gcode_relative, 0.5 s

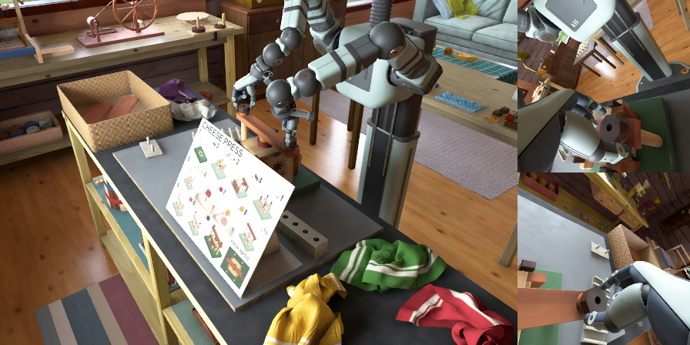R 498 -135 1034, 1 0 -100, 75 -66 1, 22, tips 8 14 105, 13 61 106, 6 38 53, -8 36 47. L 496 138 1036, 0 0 -100, 75 66 0, 36, tips 13 -6 105, 12 -72 106, 6 -37 62, -8 -34 55. Base. Camera 1144 1017 1633, -44 -71 -55, -85 52 0

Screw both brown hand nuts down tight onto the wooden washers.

T1 G91 G1 X0.3 Y-0.5 Z0.5 A0.0 B0.0 C0.0 S31.2
T1 M100 (thumb) 2.1 -7.7 -0.9
T1 M100 (index) -0.5 8.9 -0.6
T1 M100 (middle) 0.0 -1.0 4.1
T1 M100 (ring) 0.0 -1.0 4.1
T2 G91 G1 X-0.4 Y1.4 Z36.8 A-0.3 B-0.1 C4.7 S36.4
